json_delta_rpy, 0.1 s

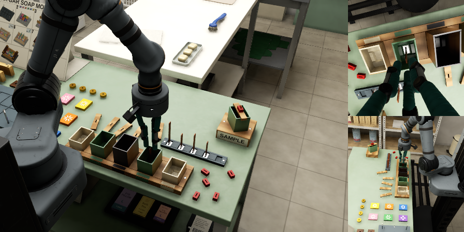R 351 -165 114, 1 -1 -100, -52 86 -1, 18. Base. Camera -326 -527 847, 71 31 -63, 42 -91 3

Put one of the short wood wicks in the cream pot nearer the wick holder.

{"arm": {"position": {"x": 11.5, "y": -11.8, "z": 9.9}, "grip": 0.16}}
